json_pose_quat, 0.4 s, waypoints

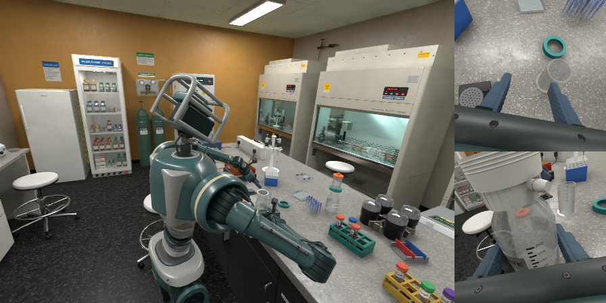R 448 0 998, 40 88 -24, 91 -42 -1, 68. L 605 190 1020, 61 -33 -72, -50 -87 -2, 57. Base. Camera -267 -674 1616, 55 78 -30, 82 -57 4
{"right": {"position": [0.448, 0.000, 0.998], "rotation": [0.337, -0.664, -0.422, -0.517], "gripper": 0.068}, "left": {"position": [0.605, 0.190, 1.020], "rotation": [0.086, 0.896, -0.242, 0.363], "gripper": 0.057}, "base": [0.000, 0.000, 0.000]}

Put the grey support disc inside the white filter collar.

{"right": {"position": [0.448, -0.001, 0.998], "gripper": 0.059}, "left": {"position": [0.630, 0.280, 0.989], "rotation": [0.089, 0.891, -0.236, 0.377]}}
